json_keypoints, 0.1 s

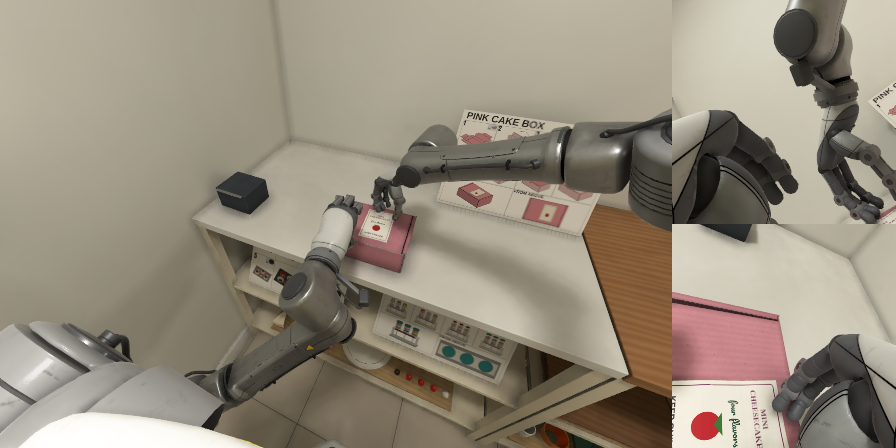R 691 135 956, -8 -12 -99, 54 83 -14, 41, tips 14 23 134, 25 80 136, 7 80 135, -11 79 131. L 545 184 1023, 81 11 -57, -57 -7 -82, 30, tips 15 -28 134, 25 -74 136, 6 -73 136, -11 -74 131. Base. Head 25 43. Camera 127 36 1430, 66 30 -69, 42 -91 0
{"right": {"points": [700.2, 149.5, 1074.3, 674.1, 109.8, 960.0, 707.1, 160.4, 951.2], "thumb": [14.0, 23.0, 134.0], "index": [24.7, 80.0, 135.6], "middle": [7.0, 80.4, 135.4], "ring": [-11.1, 78.8, 131.4]}, "left": {"points": [446.9, 171.3, 1091.1, 530.5, 182.6, 1002.2, 558.6, 186.2, 1042.8], "thumb": [14.8, -27.7, 133.6], "index": [24.7, -73.6, 135.6], "middle": [6.5, -73.3, 135.7], "ring": [-11.4, -74.0, 131.2]}, "base": [0.0, 0.0, 0.000], "head": [0.428, 0.754]}

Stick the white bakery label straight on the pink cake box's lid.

{"right": {"points": [700.7, 148.6, 1063.4, 672.4, 105.4, 950.7, 706.3, 157.1, 939.8], "thumb": [14.3, 23.3, 134.0], "index": [24.5, 83.8, 136.6], "middle": [6.5, 79.8, 136.0], "ring": [-11.5, 78.5, 131.1]}, "left": {"points": [448.3, 173.6, 1091.2, 530.8, 184.6, 1001.0, 560.2, 188.4, 1043.1], "thumb": [14.4, -26.1, 134.1], "index": [24.7, -75.2, 135.6], "middle": [6.5, -75.3, 135.7], "ring": [-11.4, -76.0, 131.2]}, "base": [0.0, -0.1, 0.000], "head": [0.426, 0.755]}
